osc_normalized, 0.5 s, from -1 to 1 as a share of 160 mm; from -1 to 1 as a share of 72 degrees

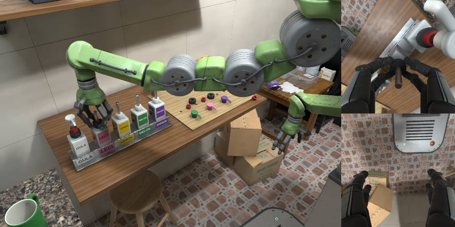R 251 -187 713, 0 0 -100, 0 100 0, 126, tips 18 -74 147, 18 74 147, -18 74 147, -18 -74 147. L 508 634 1048, 0 0 -100, 71 70 0, 23, tips 19 19 145, 18 -19 144, -18 -17 144, -18 18 145. Base. Camera -244 773 1584, 70 -41 -58, -53 -85 -3

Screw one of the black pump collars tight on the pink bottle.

[0.000, 0.000, 0.000, 0.000, 0.000, 0.000, -1.00, 0.000, 0.000, 0.000, 0.000, 0.000, 0.000, 0.000, 0.000, 0.000, 0.000, 0.000, 0.000, 0.001, -0.001, 0.000, 0.000, 0.001, 0.779, 0.56, 0.000, 0.019, 0.010, 0.000, -0.020, 0.013, 0.000, -0.028, 0.016, 0.000, 0.022, 0.012, 0.000, 0.000, 0.000]
